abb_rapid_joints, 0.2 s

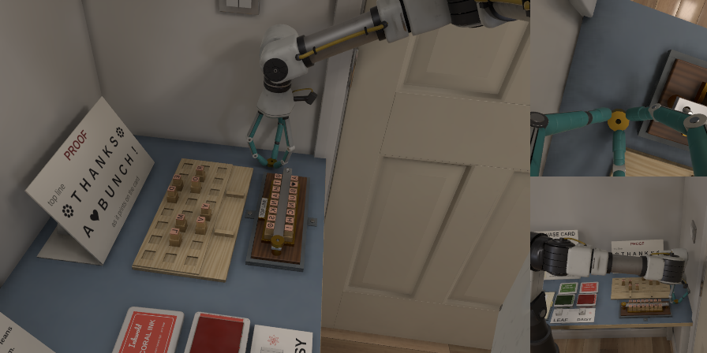R joints 64 64 -93 85 80 -62 -77, 527 -504 25, 0 0 -100, -19 98 0, 19, tips 0 -16 198, 13 8 199, -14 9 199. Torso joints 489. Base. Camera 138 265 691, 36 -68 -64, -86 -50 5
MoveAbsJ [63.9,63.8,-93.3,84.6,79.6,-62.4,-77.4], vmax, fine, tool0;
g_MoveTo 19.4;
Set_thumb [0.0,-16.0,198.5];
Set_index [13.4,8.5,198.7];
Set_middle [-14.0,8.7,198.6];
Set_torso [488.6];
Set_base [0.0,0.0,0.0];

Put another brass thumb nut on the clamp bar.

MoveAbsJ [67.5,67.3,-91.3,90.1,80.3,-67.9,-78.9], vmax, fine, tool0;
g_MoveTo 4.7;
Set_thumb [0.0,-2.9,194.4];
Set_index [-2.3,-1.4,192.6];
Set_middle [1.8,-1.0,192.6];
